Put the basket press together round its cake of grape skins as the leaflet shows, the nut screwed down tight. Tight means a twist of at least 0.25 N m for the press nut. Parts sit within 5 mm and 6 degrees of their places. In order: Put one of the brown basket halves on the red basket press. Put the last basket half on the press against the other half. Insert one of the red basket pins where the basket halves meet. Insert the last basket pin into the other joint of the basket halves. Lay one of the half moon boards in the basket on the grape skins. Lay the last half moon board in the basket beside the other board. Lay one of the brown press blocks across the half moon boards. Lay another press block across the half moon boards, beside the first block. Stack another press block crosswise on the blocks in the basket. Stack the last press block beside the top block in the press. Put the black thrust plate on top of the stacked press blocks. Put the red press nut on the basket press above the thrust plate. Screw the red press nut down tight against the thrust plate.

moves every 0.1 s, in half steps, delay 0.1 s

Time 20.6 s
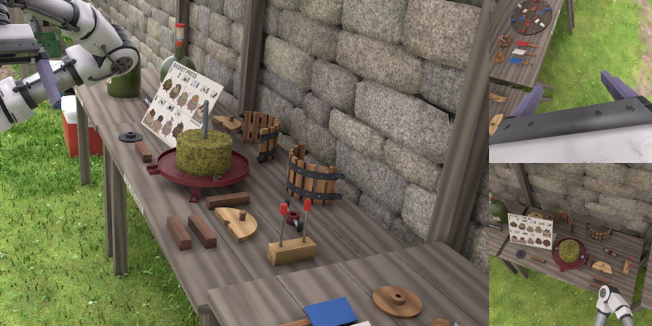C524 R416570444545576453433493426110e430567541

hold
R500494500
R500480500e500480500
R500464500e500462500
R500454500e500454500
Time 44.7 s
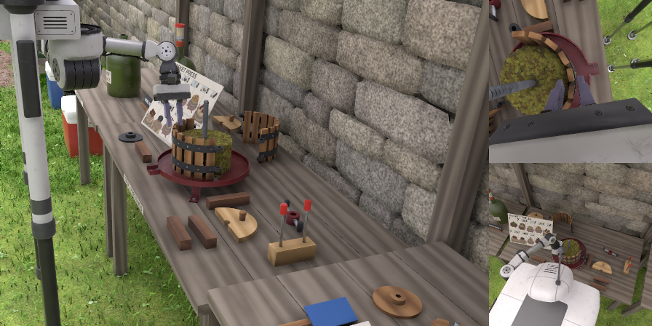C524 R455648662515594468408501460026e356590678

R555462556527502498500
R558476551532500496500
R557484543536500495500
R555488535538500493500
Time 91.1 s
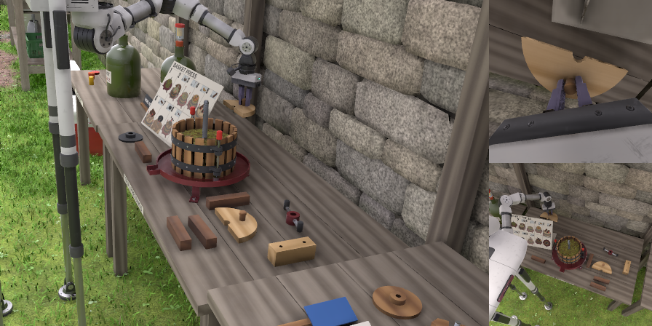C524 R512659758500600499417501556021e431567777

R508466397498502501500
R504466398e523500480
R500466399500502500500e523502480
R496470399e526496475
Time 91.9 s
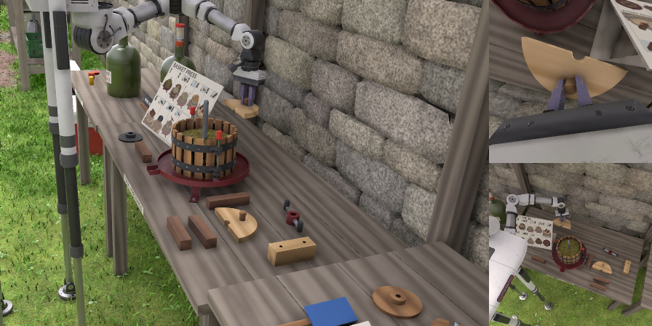C524 R512646714500600498419501559021e442565766

R469482399e526510475
R464486402e525506473
R456490405
R450494406
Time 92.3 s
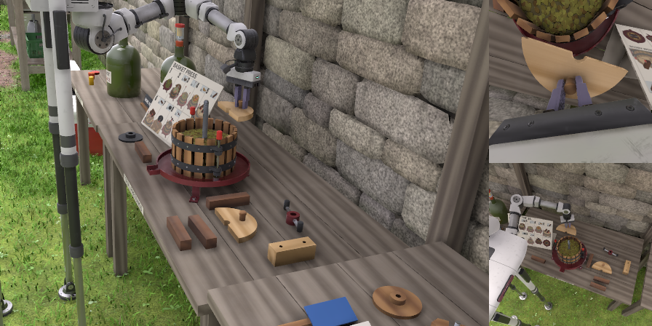C524 R505643693500600498419501559021e447565760

R449500415
R452506427e521508473
R463508449e519526486
R475508466e513524494
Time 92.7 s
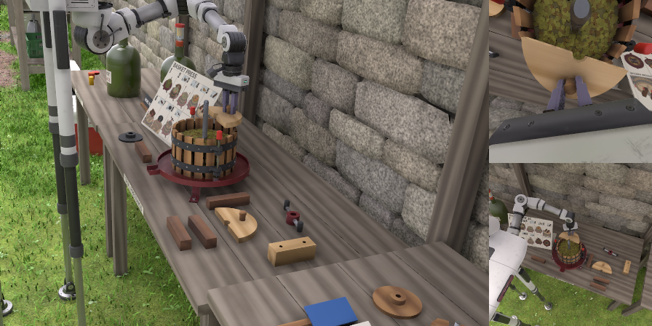C524 R495644675500600498419501559021e452566754

R484504482
R490502488
hold
hold
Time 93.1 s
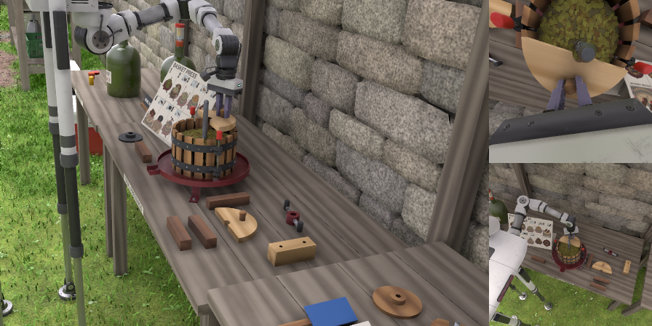C524 R492645671500600498419501559021e453568753

hold
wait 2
R493508498
R488516495499500498500
R491526497
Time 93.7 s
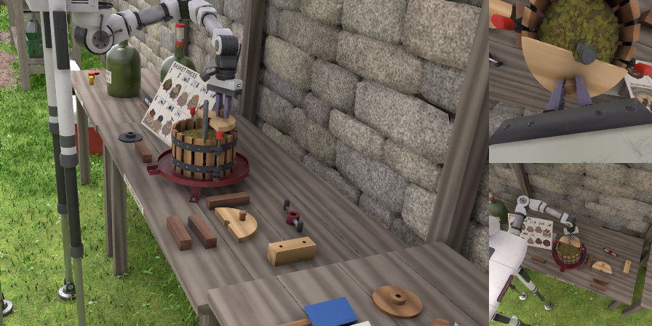C524 R491646671500600498419501559021e453568753

R498530499
R499534498
R499534498
R498526499
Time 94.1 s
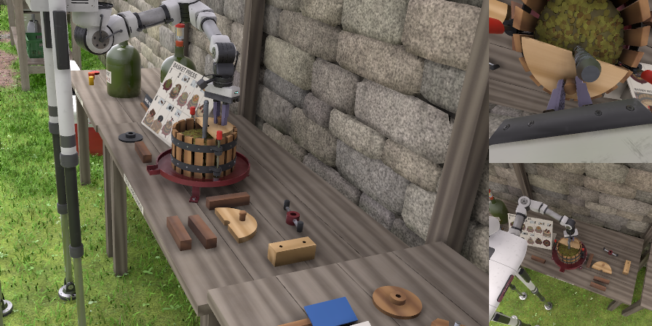C524 R490653671501600497419502559021e454572752

R498520501
R498514501
R500508500
R500504500
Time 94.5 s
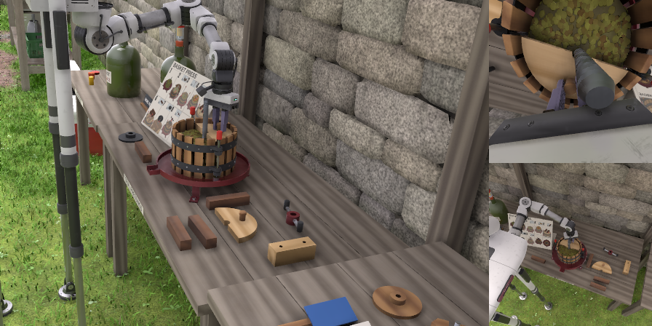C524 R490657671500600497419502559021e455573752

hold
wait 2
R500502500499500498514
hold
R500500500
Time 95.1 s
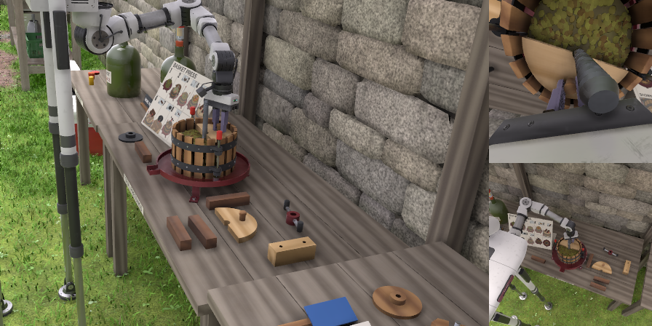C524 R490657671501600498419502559021e455573752

R500500500500500500500
hold
hold
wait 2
R500482500
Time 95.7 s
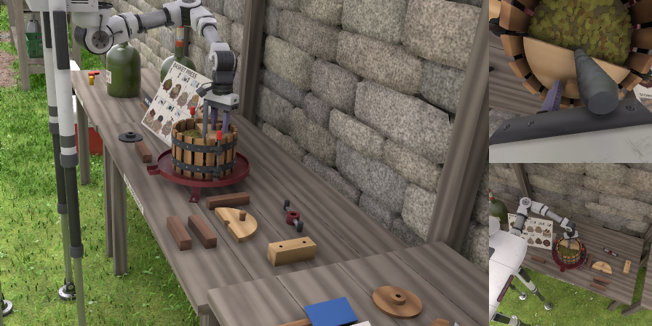C524 R490657671500600498419502559035e455573752

R501462502
R502448506
R504446511
R510446533499500496500
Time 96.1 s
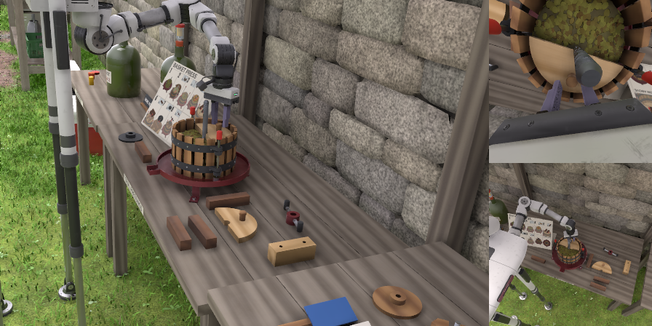C524 R490649672501600498419502559035e453568754

R518448557499500490507
R526460578499500482500
R533472586499500475515e443512574
R533488593502500485500e451526565
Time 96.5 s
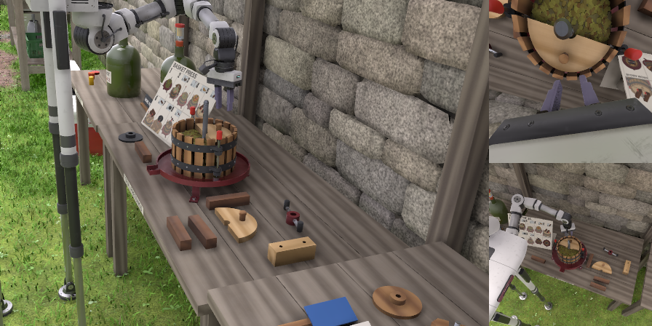C524 R494639684510599497420510559042e442565766

R527500594503498503500e464520545
R522508592505498517500e479514525
R518516585503500524500
R517520568501500518500
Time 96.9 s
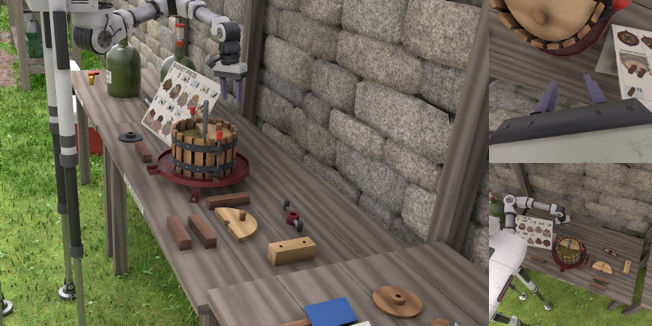C524 R500639704507600499419506558050e437570773

R513520550501500510500
R507516531
R505510517
hold
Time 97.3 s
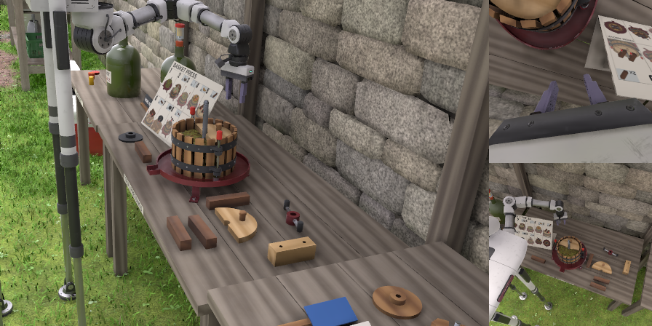C524 R502643714500600499419500559050e436573775

R501502502
hold
hold
hold
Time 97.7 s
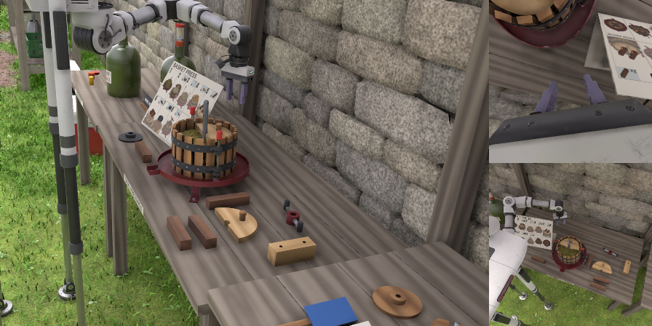C524 R502643714500600500419500559050e435573775

B499498500
B498494500
B497490500
B496487500
B494484500
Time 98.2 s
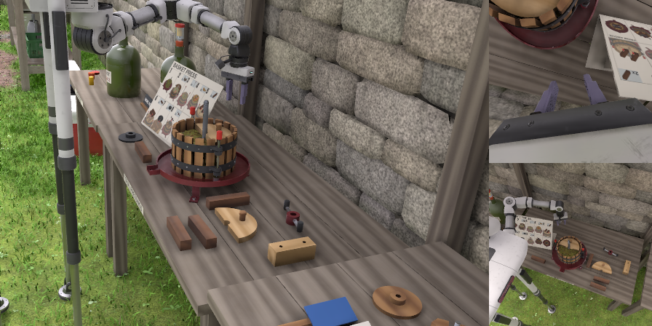C524 R502643711500600500419500559050e436573771

B492480500
B491476500
B491473501
B490470501
